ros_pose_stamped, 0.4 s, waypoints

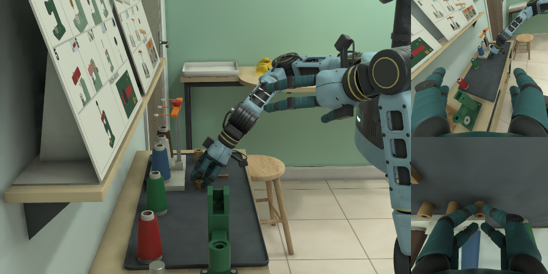R 520 -222 37, 58 0 -81, 0 100 1, 6, tips 19 -10 131, 19 12 132, -19 10 131, -19 -10 131. L 332 230 383, 49 -77 -42, -87 -39 -29, 112, tips 19 66 131, 19 -66 131, -19 -66 131, -19 66 131. Base. Camera 519 1091 621, -1 -94 -33, -100 2 -2
right_pose: {position: {x: 0.5198, y: -0.2216, z: 0.0374}, orientation: {x: 0.001, y: 0.952, z: 0.003, w: 0.305}}
right_gripper: {position: 0.0058}
right_thumb: {thumb_x: 0.0190, thumb_y: -0.0104, thumb_z: 0.1312}
right_index: {index_x: 0.0186, index_y: 0.0115, index_z: 0.1316}
right_middle: {middle_x: -0.0186, middle_y: 0.0098, middle_z: 0.1308}
right_ring: {ring_x: -0.0186, ring_y: -0.0098, ring_z: 0.1308}
left_pose: {position: {x: 0.3317, y: 0.2298, z: 0.3831}, orientation: {x: 0.662, y: -0.522, z: 0.507, w: 0.178}}
left_gripper: {position: 0.1117}
left_thumb: {thumb_x: 0.0186, thumb_y: 0.0660, thumb_z: 0.1311}
left_index: {index_x: 0.0186, index_y: -0.0662, index_z: 0.1310}
left_middle: {middle_x: -0.0186, middle_y: -0.0662, middle_z: 0.1310}
left_ring: {ring_x: -0.0186, ring_y: 0.0660, ring_z: 0.1311}
base: {forward: 0.0000, left: 0.0000, turn_left: 0.000}

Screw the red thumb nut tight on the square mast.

right_pose: {position: {x: 0.5088, y: -0.2217, z: 0.0574}, orientation: {x: 0.000, y: 0.955, z: 0.001, w: 0.296}}
right_gripper: {position: 0.0603}
right_thumb: {thumb_x: 0.0183, thumb_y: -0.0378, thumb_z: 0.1298}
right_index: {index_x: 0.0186, index_y: 0.0398, index_z: 0.1296}
right_middle: {middle_x: -0.0186, middle_y: 0.0329, middle_z: 0.1309}
right_ring: {ring_x: -0.0186, ring_y: -0.0328, ring_z: 0.1309}
left_pose: {position: {x: 0.3332, y: 0.2296, z: 0.3826}, orientation: {x: 0.663, y: -0.522, z: 0.506, w: 0.178}}
left_thumb: {thumb_x: 0.0186, thumb_y: 0.0661, thumb_z: 0.1310}
left_ring: {ring_x: -0.0186, ring_y: 0.0662, ring_z: 0.1310}
base: {forward: 0.0003, left: 0.0000, turn_left: 0.000}
